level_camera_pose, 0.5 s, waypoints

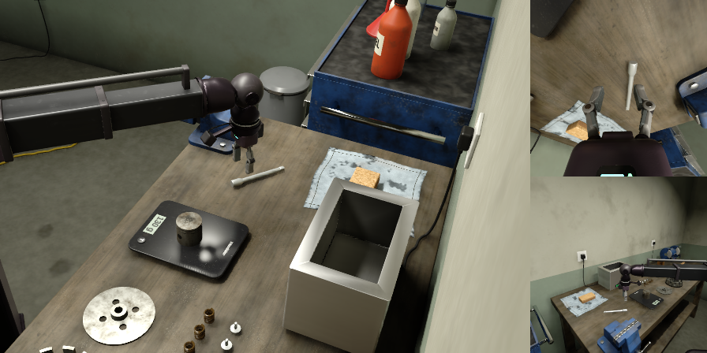R -4 838 1067, 0 100 0, -57 0 82, 42. Camera 1807, 4 63 77, 100 -6 0
R499709517500600500443500582042

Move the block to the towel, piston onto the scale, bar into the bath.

R507709529500600500448499585042
